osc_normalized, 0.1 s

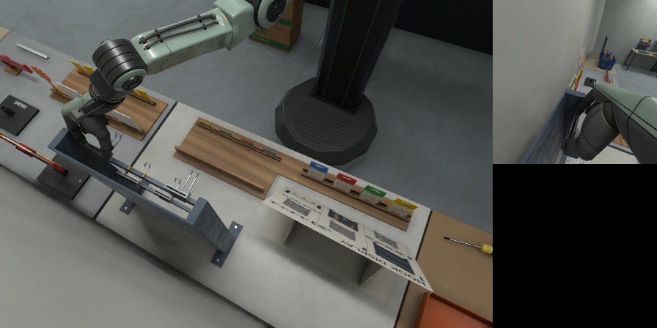R 919 -296 398, 44 8 -90, 6 -100 -6, 33, tips 19 20 149, 19 91 150, 8 53 77, -13 51 68. Base. Camera 972 217 997, -30 -28 -91, -53 85 -8

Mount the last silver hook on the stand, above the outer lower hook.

[-0.001, 0.003, -0.007, -0.049, -0.001, 0.001, 0.69, 0.000, 0.000, 0.000, 0.000, 0.000, 0.000, 0.000, 0.000, 0.000, 0.000, 0.000, 0.000, 0.000, 0.000, 0.000]
